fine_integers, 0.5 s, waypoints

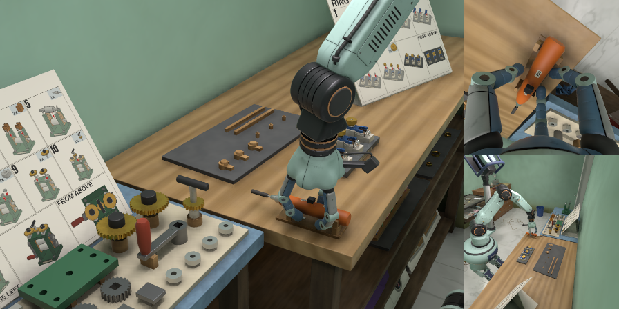R 321 347 30, 9 -14 -99, 3 99 -13, 41, tips 0 -40 146, 21 10 145, -20 10 146. Base. Camera -14 1125 584, 48 -75 -46, -85 -53 -2
32057,34659,2984,308,30433,-2078,4118,0,-4048,14617,2094,993,14486,-1972,1000,14617,0,0,0

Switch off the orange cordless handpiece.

32587,34151,6316,308,30431,-2078,4634,0,-3439,14516,2126,1187,14360,-2188,1173,14387,1,9,0
